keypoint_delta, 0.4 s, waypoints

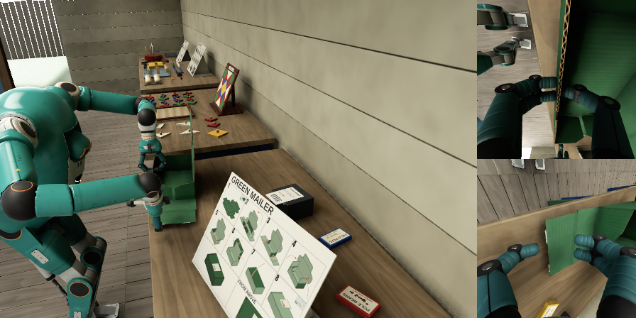R -290 663 988, -9 82 56, -12 -57 81, 48, tips 0 -33 130, 12 32 131, -12 32 131. L -376 653 1289, 1 99 -15, 99 1 16, 0, tips 0 9 129, 12 -6 130, -12 -5 130. Base. Camera 1500, -1 42 91, 100 3 0

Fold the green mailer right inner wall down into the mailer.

R496529526500501498499495505t500501500i500500500m500500499 L501483500502499500502500500t500485489i500513492m500513492 B500500500
